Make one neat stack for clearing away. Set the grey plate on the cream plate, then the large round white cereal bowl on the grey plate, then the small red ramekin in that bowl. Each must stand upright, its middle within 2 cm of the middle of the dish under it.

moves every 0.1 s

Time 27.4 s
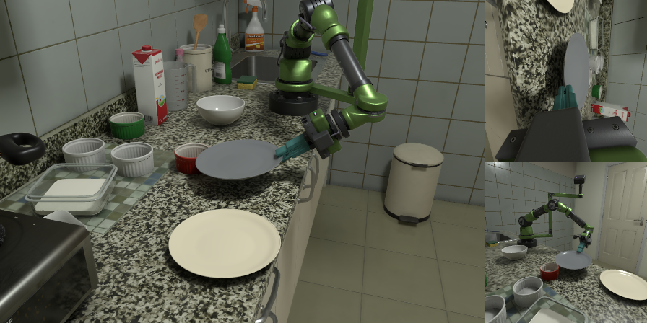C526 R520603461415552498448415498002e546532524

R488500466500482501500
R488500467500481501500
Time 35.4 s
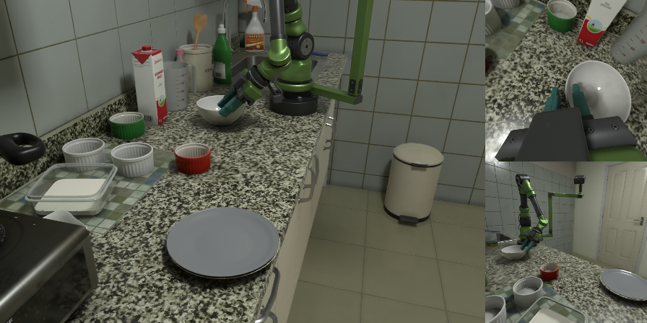C526 R484604539429570511484469594026e522495570

hold
hold
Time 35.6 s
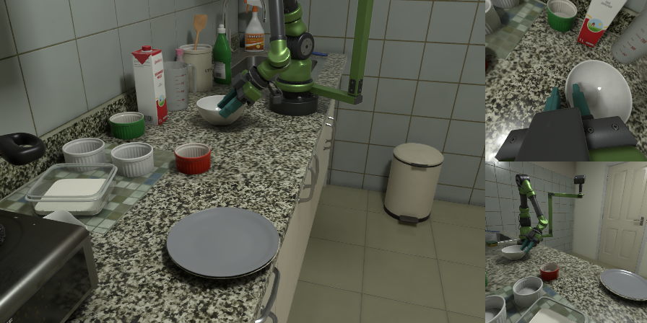C526 R484604539429570511484469594026e521495570

hold
R500500500499500500474
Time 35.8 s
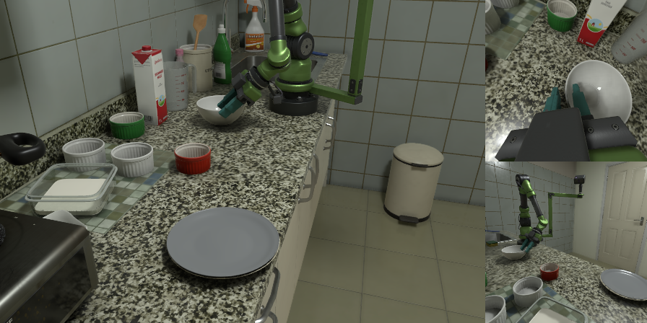C526 R484604539429570511484469594026e521495570

hold
hold
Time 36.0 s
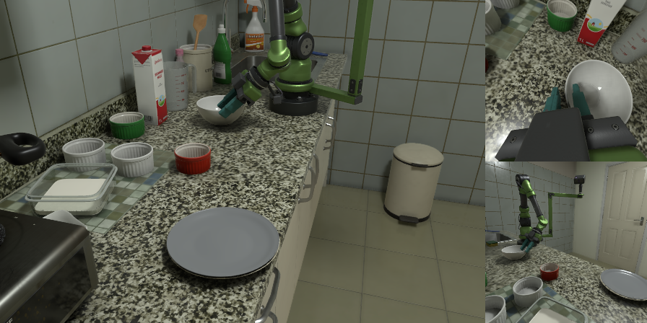C526 R484604539429570511484470594026e521495570

hold
hold
